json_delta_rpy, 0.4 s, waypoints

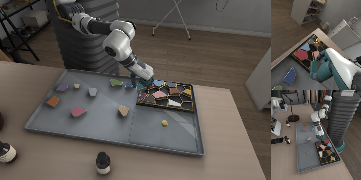R 535 -225 68, 0 0 -100, 83 55 0, 27, tips 15 18 125, 15 75 125, 7 45 63, -10 42 56, -22 42 51. Base. Camera 787 -681 544, -38 61 -70, 82 57 5

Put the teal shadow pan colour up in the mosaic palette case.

{"arm": {"position": {"x": 33.0, "y": 47.9, "z": -14.2}, "rotation": {"roll": 0.0, "pitch": -0.1, "yaw": 6.2}, "grip": 0.12, "thumb": {"thumb_x": 0.6, "thumb_y": 11.5, "thumb_z": -2.0}, "index": {"index_x": 1.3, "index_y": -12.0, "index_z": -2.0}, "middle": {"middle_x": 0.0, "middle_y": -0.4, "middle_z": 0.4}, "ring": {"ring_x": -0.5, "ring_y": -0.5, "ring_z": 0.7}, "little": {"little_x": 0.4, "little_y": 0.0, "little_z": -0.1}}}
